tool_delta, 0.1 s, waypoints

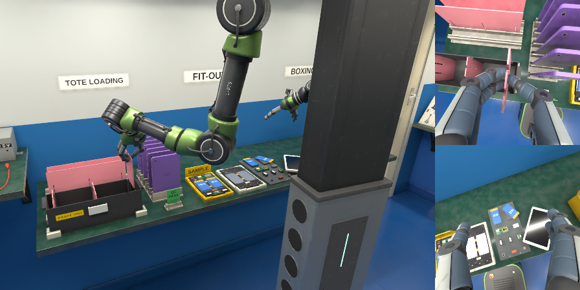R 323 424 1452, -20 76 62, 97 5 25, 126, tips 0 -75 146, 12 74 147, -12 74 147. L -320 488 1076, -30 88 36, 86 8 50, 0, tips 0 6 145, 12 -9 146, -12 -8 146. Base. Camera 1542, 1 37 93, 100 -3 0

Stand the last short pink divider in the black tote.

R500501499500500499500 L497503507t500488494i500510495m500511495 B500500500
